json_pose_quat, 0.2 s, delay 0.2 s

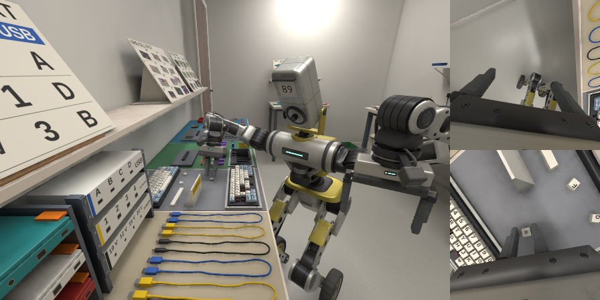R 364 -244 837, 30 12 -95, 37 -93 0, 25. L 400 340 954, 0 0 -100, 19 -98 0, 110. Base. Camera 865 384 1239, -64 -68 -35, -72 69 -4
{"right": {"position": [0.364, -0.244, 0.837], "rotation": [0.031, -0.968, -0.188, -0.161], "gripper": 0.025}, "left": {"position": [0.400, 0.340, 0.954], "rotation": [0.002, 0.995, 0.098, -0.002], "gripper": 0.110}, "base": [0.000, 0.000, 0.000]}

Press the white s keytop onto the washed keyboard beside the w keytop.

{"right": {"position": [0.367, -0.242, 0.836], "rotation": [0.019, -0.977, -0.189, -0.095]}, "left": {"position": [0.400, 0.340, 0.953]}}
